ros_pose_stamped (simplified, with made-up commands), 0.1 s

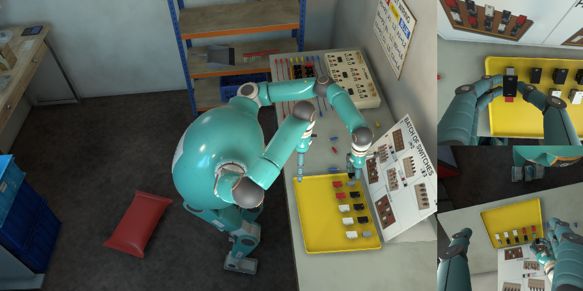R 319 -190 1153, 0 0 -100, 0 100 0, 126, tips 0 -75 146, 12 74 147, -12 74 147. L 540 -38 898, 0 0 -100, 17 -98 0, 19, tips 0 18 145, 12 -18 146, -12 -18 146. Base. Camera 299 -1040 2188, -20 64 -74, 98 17 -12
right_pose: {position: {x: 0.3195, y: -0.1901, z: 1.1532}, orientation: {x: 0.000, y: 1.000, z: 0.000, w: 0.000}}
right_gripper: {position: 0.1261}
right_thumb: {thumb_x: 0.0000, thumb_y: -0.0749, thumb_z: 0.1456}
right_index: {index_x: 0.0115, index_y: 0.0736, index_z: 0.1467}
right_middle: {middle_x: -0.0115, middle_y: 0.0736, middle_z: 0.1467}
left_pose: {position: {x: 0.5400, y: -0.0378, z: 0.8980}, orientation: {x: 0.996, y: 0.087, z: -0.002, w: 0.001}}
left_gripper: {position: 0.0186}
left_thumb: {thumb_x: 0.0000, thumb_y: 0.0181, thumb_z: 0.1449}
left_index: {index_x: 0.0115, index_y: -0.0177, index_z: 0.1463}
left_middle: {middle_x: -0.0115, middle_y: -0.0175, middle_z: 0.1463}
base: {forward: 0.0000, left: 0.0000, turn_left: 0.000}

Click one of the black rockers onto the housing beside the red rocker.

left_pose: {position: {x: 0.5399, y: -0.0378, z: 0.9030}, orientation: {x: 0.996, y: 0.087, z: -0.003, w: 0.001}}
left_gripper: {position: 0.0034}
left_thumb: {thumb_x: 0.0000, thumb_y: 0.0121, thumb_z: 0.1429}
left_index: {index_x: 0.0115, index_y: -0.0116, index_z: 0.1441}
left_middle: {middle_x: -0.0115, middle_y: -0.0114, middle_z: 0.1441}
base: {forward: 0.0001, left: -0.0002, turn_left: 0.000}
